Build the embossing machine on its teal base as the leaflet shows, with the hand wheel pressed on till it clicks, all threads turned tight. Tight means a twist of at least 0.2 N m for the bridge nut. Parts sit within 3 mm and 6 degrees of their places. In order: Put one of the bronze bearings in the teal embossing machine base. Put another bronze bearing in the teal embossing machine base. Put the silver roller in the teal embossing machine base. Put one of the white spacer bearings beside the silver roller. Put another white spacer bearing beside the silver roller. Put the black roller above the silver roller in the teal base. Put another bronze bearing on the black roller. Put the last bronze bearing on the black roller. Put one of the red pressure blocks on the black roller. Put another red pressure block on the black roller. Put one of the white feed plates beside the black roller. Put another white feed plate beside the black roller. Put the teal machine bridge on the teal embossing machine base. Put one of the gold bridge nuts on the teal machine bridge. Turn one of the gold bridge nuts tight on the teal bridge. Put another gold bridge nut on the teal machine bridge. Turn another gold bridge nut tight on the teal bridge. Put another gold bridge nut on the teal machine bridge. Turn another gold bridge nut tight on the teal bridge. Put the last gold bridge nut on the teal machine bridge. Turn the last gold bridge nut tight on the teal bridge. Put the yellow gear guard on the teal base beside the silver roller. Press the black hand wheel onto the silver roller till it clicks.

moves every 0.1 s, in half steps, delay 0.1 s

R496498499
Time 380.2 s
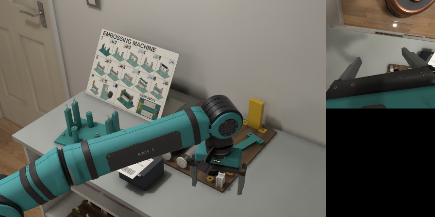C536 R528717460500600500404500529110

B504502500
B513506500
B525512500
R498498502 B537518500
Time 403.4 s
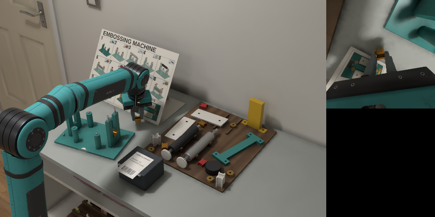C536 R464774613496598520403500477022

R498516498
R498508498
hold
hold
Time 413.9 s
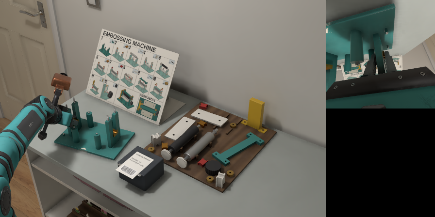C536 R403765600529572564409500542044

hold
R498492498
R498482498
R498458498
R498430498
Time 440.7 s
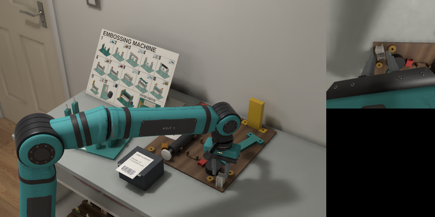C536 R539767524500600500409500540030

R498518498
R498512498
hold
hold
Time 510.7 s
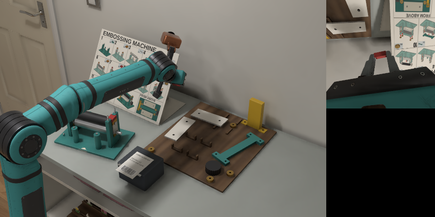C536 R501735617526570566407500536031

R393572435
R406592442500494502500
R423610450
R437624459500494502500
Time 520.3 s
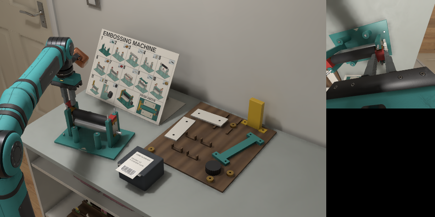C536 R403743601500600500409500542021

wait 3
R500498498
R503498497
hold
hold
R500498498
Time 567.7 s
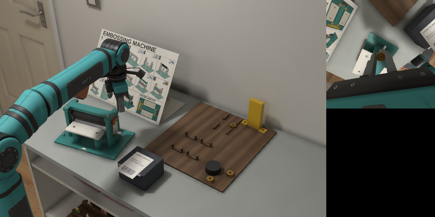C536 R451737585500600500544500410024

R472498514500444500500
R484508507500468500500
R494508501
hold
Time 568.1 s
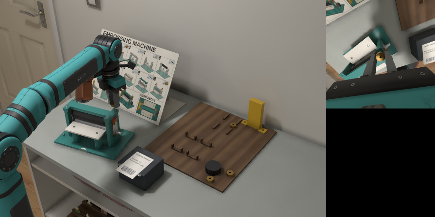C536 R447737588500600500570500428024

hold
hold
R498502498
R498506498
R498508498
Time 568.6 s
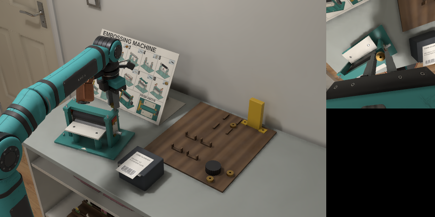C536 R446738588500600500571500430024

R498506500
R498508500
R500508498
R498512498
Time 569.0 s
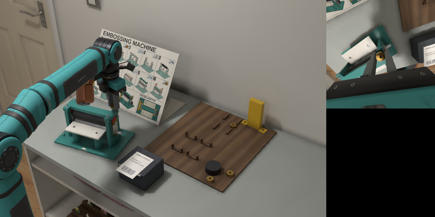C536 R446739588500600500571500430024

R498510498500508502500
R498506498500544500500
R498502498500588500500
R498500498500620500500
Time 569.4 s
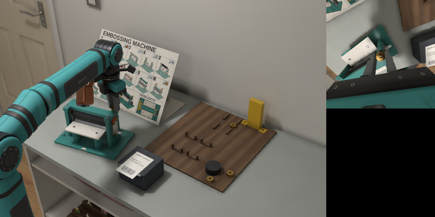C536 R446741588500600500562500422024

R498500498502636500500
R498500498502640500500
R498500498502642500500
R498500498500642500500
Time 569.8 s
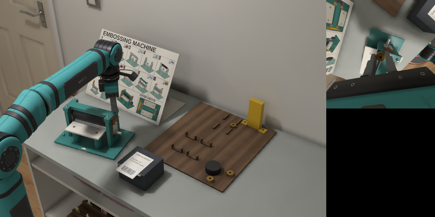C536 R446741588500600500492500400024

R498500498500642500500
R498500498500642500500
R498500498502642498500
R498500498500642498500
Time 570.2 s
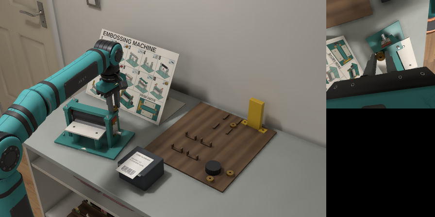C536 R446741588500600500429500429024

R498500498500642498500
R498500498500642498500
R498500498500642498500
R498500498500642498500
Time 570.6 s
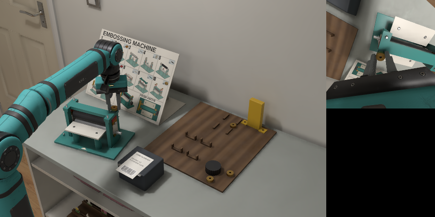C536 R446741588500600500401500512024

R498500498500642498500
R498500498500642498500
R498500498500642498500
R498500498498642498500
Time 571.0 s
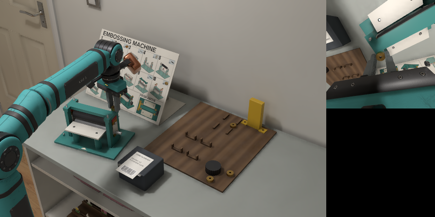C536 R446741588500600500440500580024

R498500498498642500500
R498500498498642500500
R498500498498642500500
R498500498498642500500
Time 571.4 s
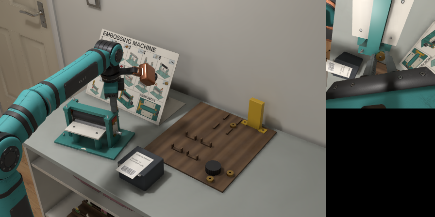C536 R446741588500600500515500599024

R498500498500642500500
R498500498500642500500
R498500498500642500500
R498500498500642500500
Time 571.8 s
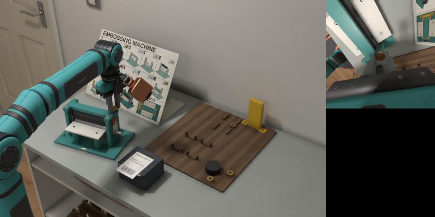C536 R446741588500600500582500557024

R498500498500642502500
R498500498500622502500
R498500498500580502500
hold
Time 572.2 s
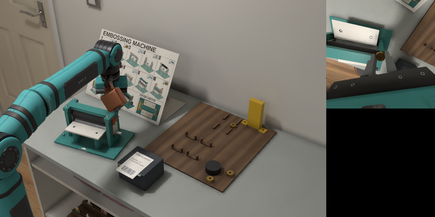C536 R446741588500600500600500493024

hold
hold
hold
R498500498500500500510
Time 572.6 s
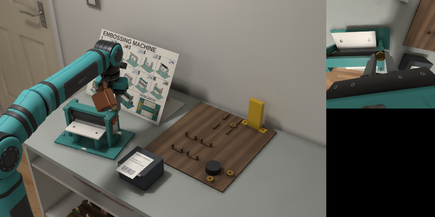C536 R446741588500600500597500476024

R498500498500500500508
hold
hold
R498498498500496500500
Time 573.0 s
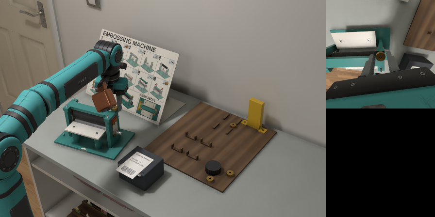C536 R446742588500600500597500476032

R498496498500460500500
R498496498500416500500
R498496500500380500500
R500496500500364500500
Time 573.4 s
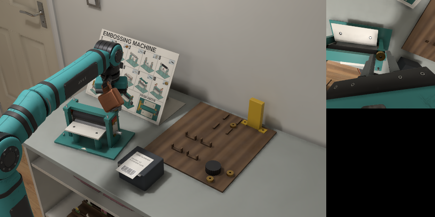C536 R446741588500600500599500512032

R500498500500360500500
R498498498500358500500
R498498498500358500500
R498498498500358500500
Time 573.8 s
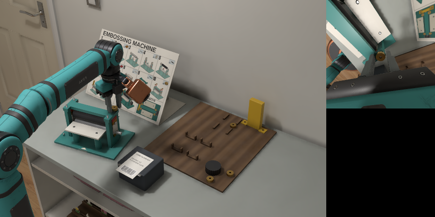C536 R446741588499600499560501580032

R498498498500358500500
R498498498502358500500
R498498498502358500500
R498498498502358500500
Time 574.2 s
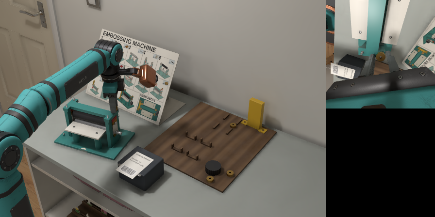C536 R446741588500600499494501600032

R500498498502358500500
R500498498502358500500
R500498498502358500500
R498498498500358500500
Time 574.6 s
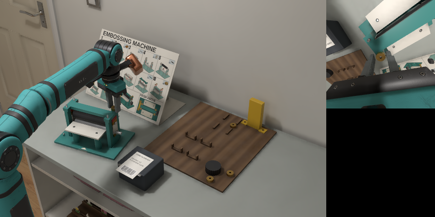C536 R446741588500600500417500556032

R498496498500358500500
R498496498500358500500
R500498498500358502500
R500498498500358502500
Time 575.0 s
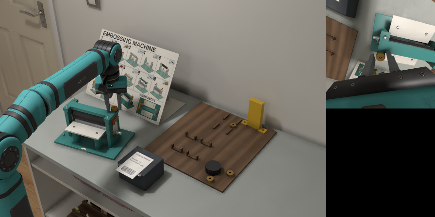C536 R446741588501600500401501489032

R500498500500358502500
R498498500500358502500
R498498498500358500500
R498498498500360500500
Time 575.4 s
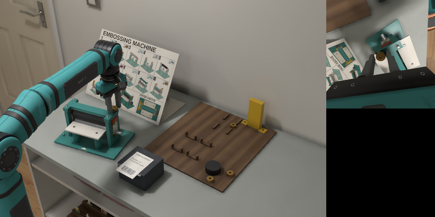C536 R446741588501600500448501415032

R498498498500390500500
R498498498498434500500
hold
hold
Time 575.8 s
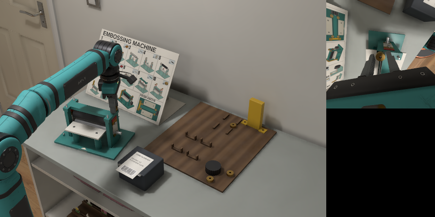C536 R446741588501600500494500400032

hold
hold
R500496500500500500468
hold
hold
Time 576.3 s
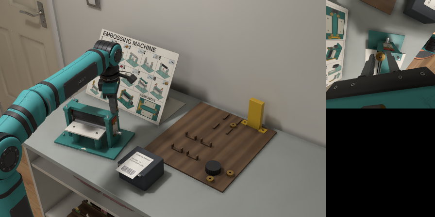C536 R446741588501600500494500400024

R498498498
R498498498500514500500
R498498498500554500500
R498498498500596500500
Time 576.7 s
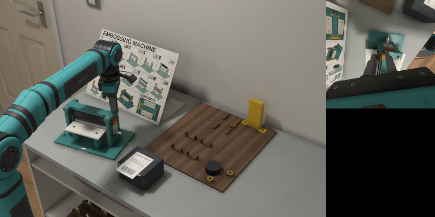C536 R446741588501600500486500401023

R498498498502626500500
R498498498502638500500
R498498498502642500500
R498498498500642498500
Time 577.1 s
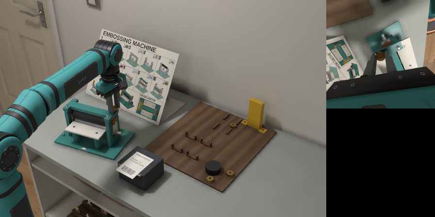C536 R446741588500600500430500429023

R498498498500642498500
R498498498500642498500
R498498498502642498500
R498498498500642498500
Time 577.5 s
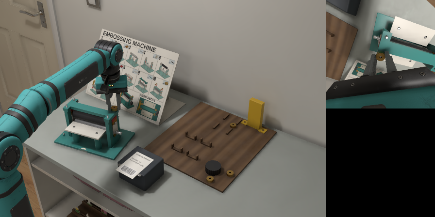C536 R446741588500600499400500502023

R498498498500642498500
R498498498500642498500
R498498498500642498500
R498498498500642498500
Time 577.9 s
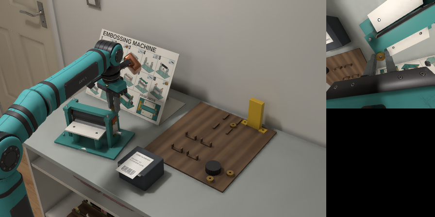C536 R447741588500600500440500580023

R498498498498642500500
R498498498498642500500
R498498498498642500500
R498498498498642500500
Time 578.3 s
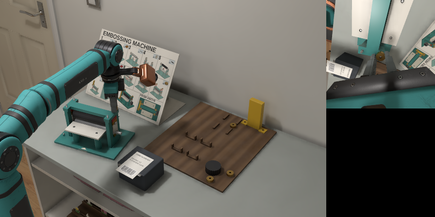C536 R447741588500600500517500599023

R498498498500642500500
R498498498500642500500
R498498498500642500500
R498498498500642500500
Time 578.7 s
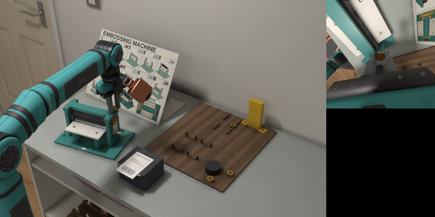C536 R447741588500600500583500556023

R498498498500642500500
R498498498500634500500
R498498498500598500500
hold
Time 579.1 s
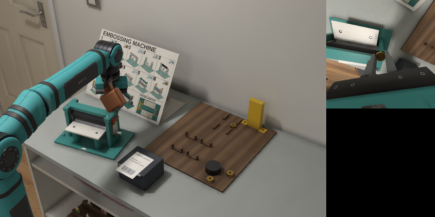C536 R446742588500600500600500491023

hold
hold
hold
hold
R498498498500500500510
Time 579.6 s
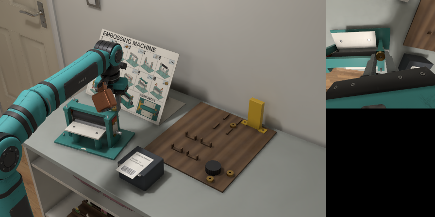C536 R446742588500600500597500476023

R498498498500500500509
hold
hold
R498498500500476500500
R498498500500434500500
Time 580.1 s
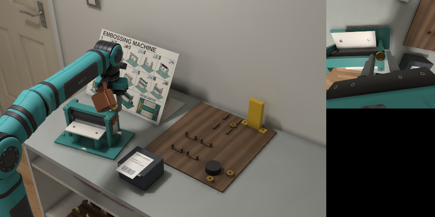C536 R446742588500600500597500477032

R498498500500392500500
R500498498500370500500
R500498498500360500500
R498498498500358500500
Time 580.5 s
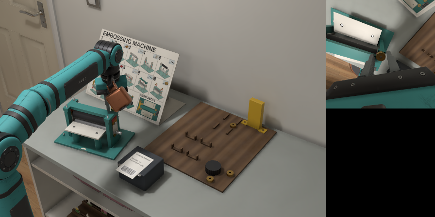C536 R446742588500600500594500533032

R498498498500358500500
R498498498500358500500
R498498498500358500500
R498498498500358500500
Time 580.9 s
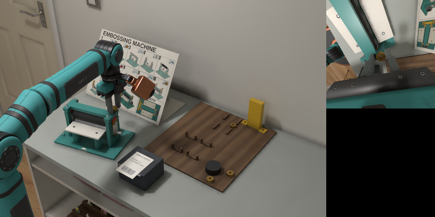C536 R446742588499600499550501587032

R498496498502358500500
R500496498502358500500
R500498498502358500500
R500498498502358500500
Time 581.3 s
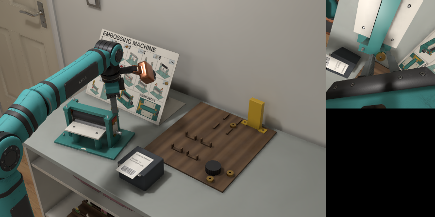C536 R446741588500600499462501593032

R498498498502358500500
R498498498502358500500
R498498498500358500500
R498498500500358500500
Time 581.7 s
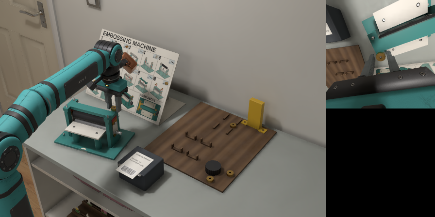C536 R446742588500600500411501546032

R498498500500358502500
R500498498500358502500
R500498498500358502500
R500498498500358500500
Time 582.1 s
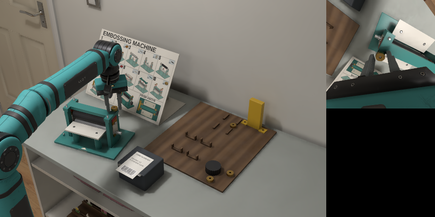C536 R446742588501600500406501467032

R498496498500358500500
R498496498500358500500
R498498498500376502500
R498498500498416502500
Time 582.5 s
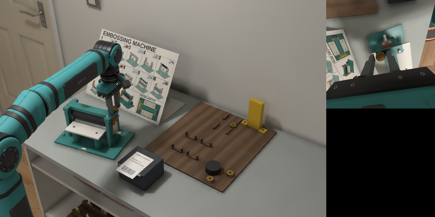C536 R446741588501600501459501409032

hold
hold
R500498498500498500500
hold
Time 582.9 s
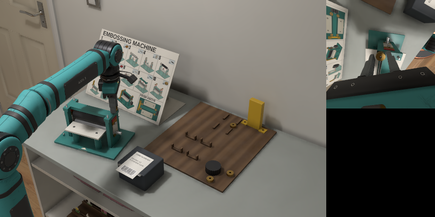C536 R446741588500600500494500400032

hold
R498498498500500500468
hold
hold
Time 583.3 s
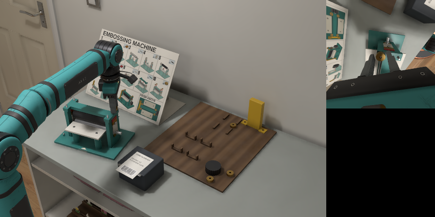C536 R447742588500600500494500400024

hold
R498498498500504500500
R498498498500536500500
R498498498500580500500
R498498498500618500500
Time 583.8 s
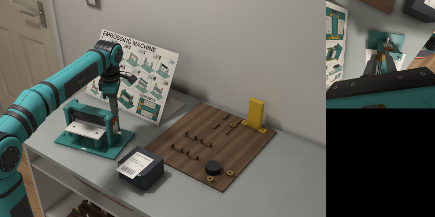C536 R447742588500600500485500401024

R498498498500634498500
R498498498500640498500
R498498498500642498500
R498498498500642500500
